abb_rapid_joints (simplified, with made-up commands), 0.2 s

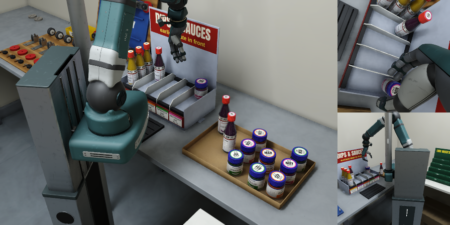R joints -71 20 104 48 -52, 228 433 287, 36 -40 -84, -40 75 -53, 43, tips 15 17 125, 24 76 125, 7 76 125. Torso joints 742. Base. Camera 390 -868 963, -14 80 -58, 99 15 -3
MoveAbsJ [-70.9,19.9,104.2,48.0,-51.7], v10, fine, tool0;
g_MoveTo 43.4;
Set_thumb [15.2,17.3,124.5];
Set_index [23.7,76.0,125.0];
Set_middle [6.6,75.5,124.9];
Set_torso [741.8];
Set_base [0.0,0.0,0.0];

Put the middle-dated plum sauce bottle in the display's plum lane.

MoveAbsJ [-63.9,19.5,106.1,49.0,-62.2], v400, fine, tool0;
g_MoveTo 43.3;
Set_thumb [15.4,17.3,124.6];
Set_index [23.7,76.3,125.0];
Set_middle [6.7,75.4,124.9];
